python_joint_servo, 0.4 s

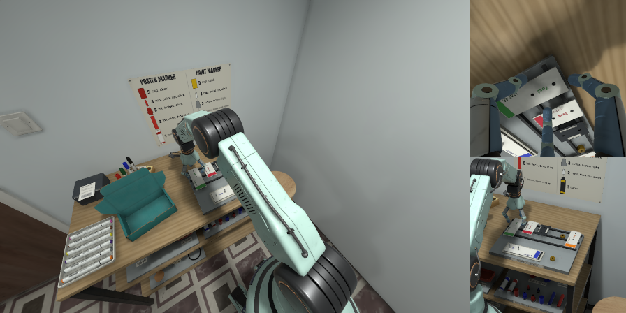R joints 1 49 71 -1 51 69, 613 -16 52, 3 -1 -100, 35 -94 2, 75, tips 0 -45 147, 39 23 146, -39 22 147. Torso joints 279. Base. Camera 36 159 713, 55 -45 -70, -63 -78 0
arm.servo_j([0.020, 0.847, 1.241, -0.014, 0.891, 1.202])
arm.gripper.move(0.075)
arm.move_thumb(0.000, -0.045, 0.147)
arm.move_index(0.039, 0.023, 0.146)
arm.move_middle(-0.039, 0.022, 0.147)
torso.move(0.279)
base.move(0.000, 0.000, 0.000)

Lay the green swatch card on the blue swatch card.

arm.servo_j([0.019, 0.865, 1.245, -0.014, 0.868, 1.204])
arm.move_thumb(0.000, -0.046, 0.147)
arm.move_index(0.039, 0.022, 0.147)
arm.move_middle(-0.041, 0.023, 0.147)
